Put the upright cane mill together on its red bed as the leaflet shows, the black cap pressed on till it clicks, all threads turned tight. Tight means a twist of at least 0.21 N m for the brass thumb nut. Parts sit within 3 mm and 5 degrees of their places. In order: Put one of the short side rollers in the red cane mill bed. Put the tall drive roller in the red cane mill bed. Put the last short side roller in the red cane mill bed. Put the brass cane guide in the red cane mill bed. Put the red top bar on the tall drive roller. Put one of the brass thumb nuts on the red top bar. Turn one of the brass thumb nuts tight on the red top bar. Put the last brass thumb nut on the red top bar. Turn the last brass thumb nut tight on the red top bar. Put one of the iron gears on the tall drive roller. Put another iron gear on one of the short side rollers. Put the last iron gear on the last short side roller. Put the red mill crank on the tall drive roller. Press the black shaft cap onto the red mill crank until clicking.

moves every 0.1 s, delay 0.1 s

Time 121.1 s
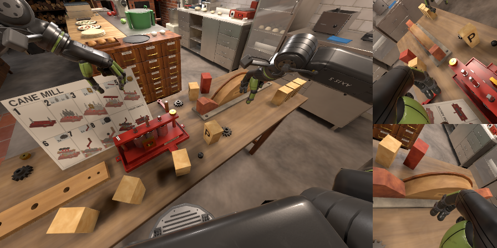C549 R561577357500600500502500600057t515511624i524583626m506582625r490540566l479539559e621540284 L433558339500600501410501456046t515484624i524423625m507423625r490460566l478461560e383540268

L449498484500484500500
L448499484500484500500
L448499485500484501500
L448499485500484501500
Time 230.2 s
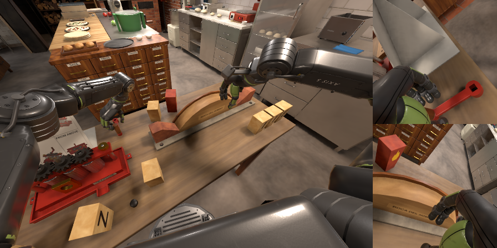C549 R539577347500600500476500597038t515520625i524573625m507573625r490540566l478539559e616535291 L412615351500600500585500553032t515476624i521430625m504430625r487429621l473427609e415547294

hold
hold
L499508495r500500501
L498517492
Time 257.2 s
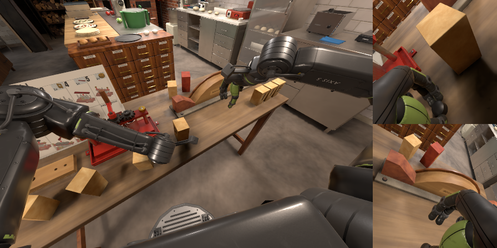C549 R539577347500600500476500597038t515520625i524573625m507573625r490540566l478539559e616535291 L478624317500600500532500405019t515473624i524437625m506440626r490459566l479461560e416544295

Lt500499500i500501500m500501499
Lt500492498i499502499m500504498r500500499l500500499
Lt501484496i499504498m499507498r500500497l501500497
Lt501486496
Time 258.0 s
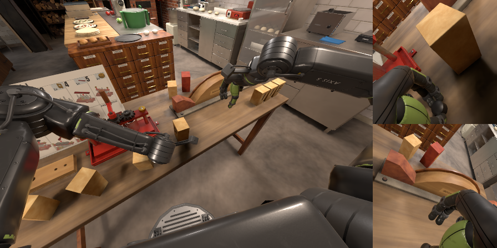C549 R539577347500600500476500597038t515520625i524573625m507573625r490540566l478539559e616535291 L478624317500600500532500405015t516470624i524439625m506441625r491460562l479461556e416544295

L500497499l500500498
L500491499t501487497m500507497r499500497l500499498
L499484499t501486496l500499498
L499476499m500508497r500499498l500499498
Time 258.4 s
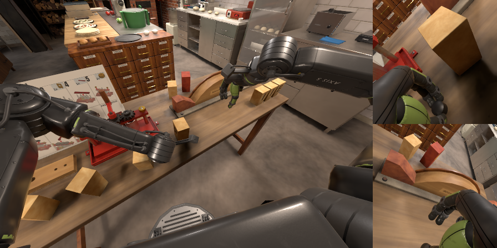C549 R539577347500600500476500597038t515520625i524573625m507573625r490540566l478539559e616535291 L478622317500600500532500405015t515471624i524439625m506441625r490460558l479460553e416543294

L499469499
L499460499i499507498r500499499l500499499e496473493
L499452499t501485496m499508496r499499499l500499499e496467490
L499447500
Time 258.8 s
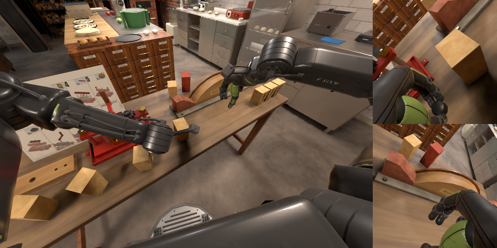C549 R539577347500600500476500597038t515520625i524573625m507573625r490540566l478539559e616535291 L478608317500600500532500405015t516471624i524439625m507441625r490459557l478459552e414535292

L497448500t501484495i498508497m499509496r500499499
L489450504500499500500r500498499
L478456508500498500500
L466468513500495500500r500499500
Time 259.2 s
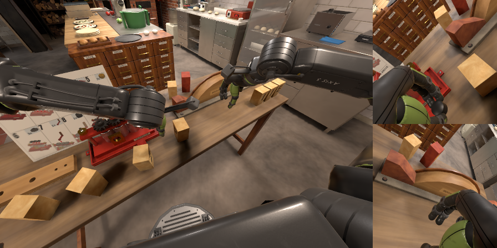C549 R539577347500600500476500597038t515520625i524573625m507573625r490540566l478539559e615535291 L474586319500600500533500405015t516470624i524439625m506442625r490457556l478458551e409523286

L456481516500493500500e471496478
L452491518500493500500e471502478
L451497519500493500500e473507480
L451500519500493501500e474510481
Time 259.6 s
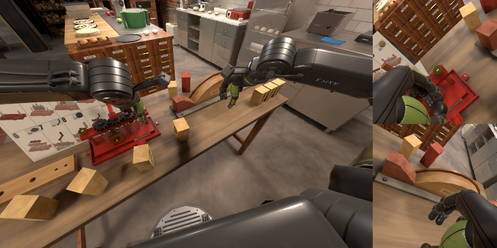C549 R539577347500600500476500597038t515520625i524573625m507573625r490540566l478539559e616535292 L456579326501600499541499409015t516470624i524439625m506441625r490457556l478458551e397521276

L450500518501493501500e478510482
L451501518501493500500e481509483
L453500517500493500500
L460500514500494500500
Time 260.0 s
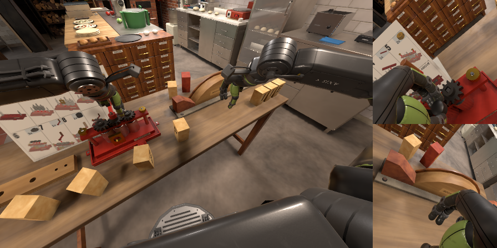C549 R539577347500600500476500597038t515520625i524573625m507573625r490540566l478539559e616535291 L435579334501600499551499414015t516470624i524439625m506441625r490457556l478458551e387525268

L469499511501496501500
L484499506501498501500
L495499501
hold
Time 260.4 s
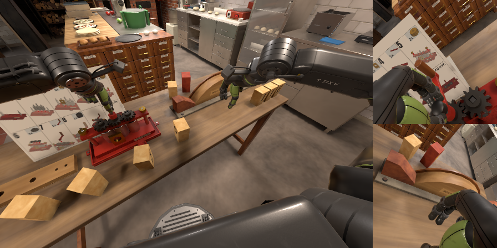C549 R539577347500600500476500597038t515520625i524573625m507573625r490540566l478539559e616535291 L425580339500600500555500417015t516470624i524439625m506441625r490457556l478458551e383528264

hold
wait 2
L501499498
hold
hold
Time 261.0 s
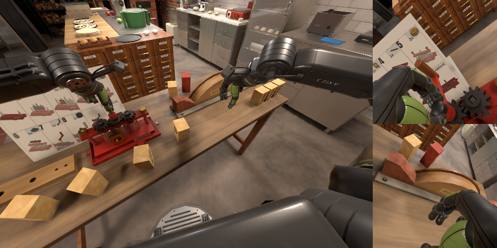C549 R539577347500600500476500597038t515520625i524573625m507573625r490540566l478539559e616535291 L425580338500600500555500417015t516470624i524439625m506441625r490457556l478458551e383528264

hold
L497502499503500500500
L496506498505500500500
L497507497
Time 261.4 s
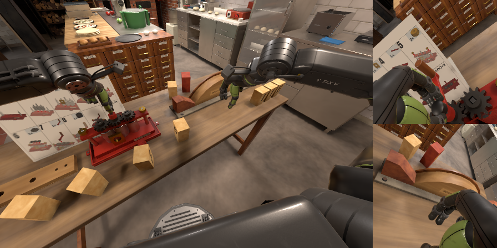C549 R539577347500600500476500597038t515520625i524573625m507573625r490540566l478539559e616535291 L424580339500600503555502417015t516470624i524439625m506441625r490457556l478458551e383528264

L498505498
L499504499
L500503499
L500502499
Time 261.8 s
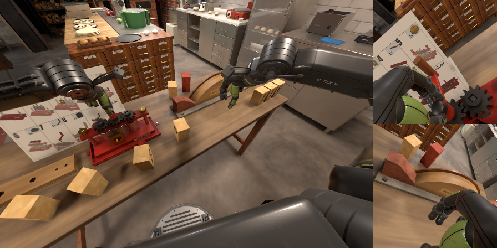C549 R539577347500600500476500597038t515520625i524573625m507573625r490540566l478539559e616535291 L424583338500600504555504417015t516470624i524439625m506441625r490457556l478458551e381530263

hold
L501500499
Lt500485496m500509496
hold
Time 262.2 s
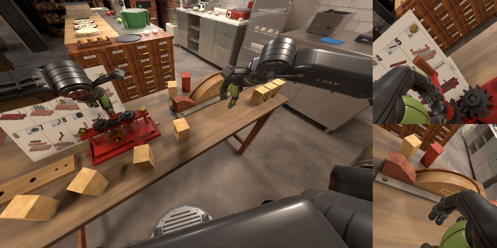C549 R539577347500600500476500597038t515520625i524573625m507573625r490540566l478539559e616535291 L424584338500600504555504417015t515470624i524439625m506441625r490457556l478458551e382530263

L501501499
L501503499
hold
hold
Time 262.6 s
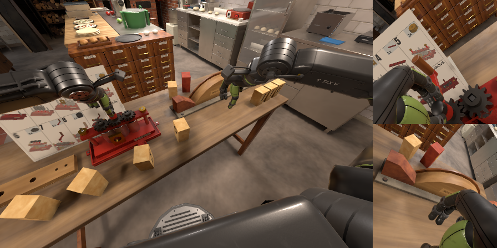C549 R539577347500600500476500597038t515520625i524573625m507573625r490540566l478539559e616535291 L424584338500600504555504417015t514470624i524439625m506441625r490457556l478458551e382531263

hold
L501502499
L501505499
L501507499
L500509499
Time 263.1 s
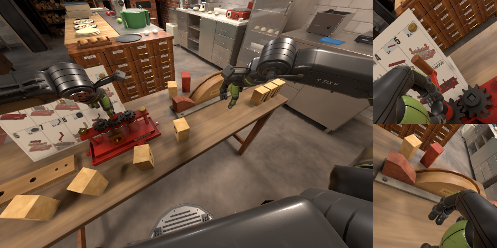C549 R539577347500600500476500597038t515520625i524573625m507573625r490540566l478539559e616535292 L424585339500600505555504417015t514470624i524440625m506441625r490457556l478458551e381531263

L500511499t503484495i499507498
L500512498
hold
hold
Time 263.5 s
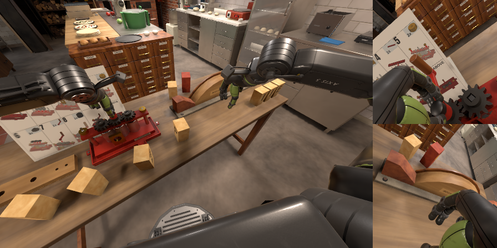C549 R539577347500600500476500597038t515520625i524573625m507573625r490540566l478539559e616535292 L423585339500600506555505417014t514470624i524440625m506442624r490457556l478458551e381532264

L501507499e502499502
L501502499e502496501
L501499499
L501496499
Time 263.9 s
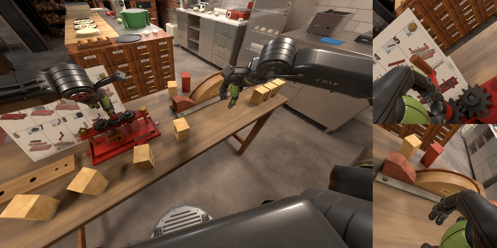C549 R539577347500600500476500597038t515520625i524573625m507573625r490540566l478539559e616535292 L423585339500600504555504417015t514470624i524440625m506441625r490457556l478458551e382531263

L501495499
L501494499
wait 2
Lt501492498i499504499m500505498
Lt500501500i500501500m500501500
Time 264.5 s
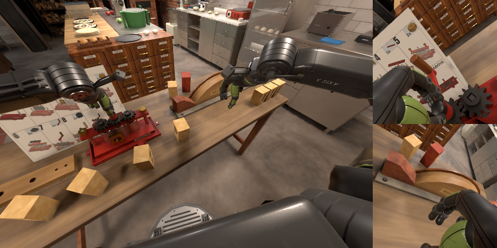C549 R539577347500600500476500597038t515520625i524573625m507573625r490540566l478539559e616535291 L424585338500600504555503417015t515470624i524439625m506441625r490457556l478458551e382530263

Lt500502500i500498500m500498500
L501495499t500504500i500496500m500496500
Lt500509500i500490500m500487499r500501502l500501501
Lt501507500m500487498r500502505l501503503
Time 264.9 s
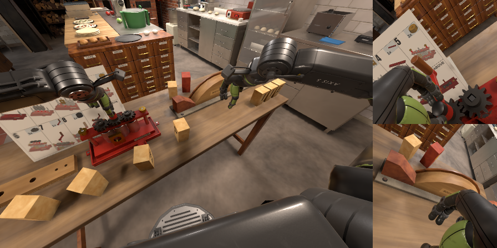C549 R539577347500600500476500597038t515520625i524573625m507573625r490540566l478539559e616535291 L424584338500600504555504417023t514474624i524436625m506436626r490457556l478458551e382530263

Lt501503500m500491499r500501504l500501504
Lm500498500r500503504l500501503
L499493498m500502501r500502504l500500502
L499482497l500500503
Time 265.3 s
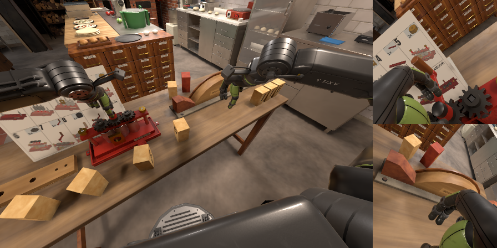C549 R539577347500600500476500597038t515520625i524573625m507573625r490540566l478539559e616535291 L424583338500600504555503417037t515479624i524428626m506426625r490460561l478460555e382530263

L501476487r500500502
L503479470r500500502l500500502
L503483457l501500502e490492476
L503486452e489493473
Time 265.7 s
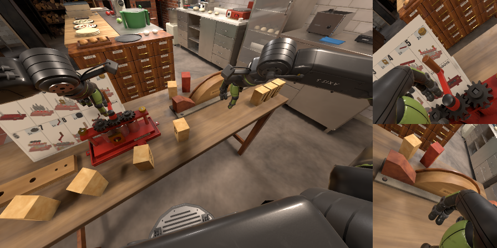C549 R539577347500600500476500597038t515520625i524573625m507573625r490540566l478539559e616535291 L425575330500600504555504417036t515479624i524428626m506428626r490460565l478460558e380527259

L503488451r500499501e490496474
L503488453l500501501e491497475
L503489458
L503491465
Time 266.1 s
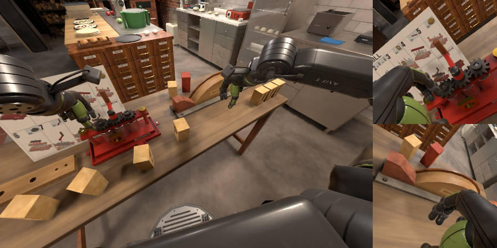C549 R539577347500600500476500597038t515520625i524573625m507573625r490540566l478539559e616535292 L426570310500600505555505417036t515479624i524428626m506428626r490460566l479461560e375525247

L502495476
L501497489
hold
hold
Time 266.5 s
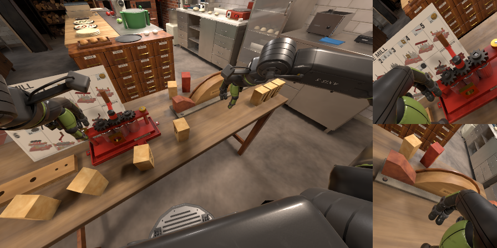C549 R539577347500600500476500597038t515520625i524573625m507573625r490540566l478539559e616535292 L427568302500600505555504417036t515479624i524428626m506428626r490460566l478461560e374525242

hold
hold
hold
hold
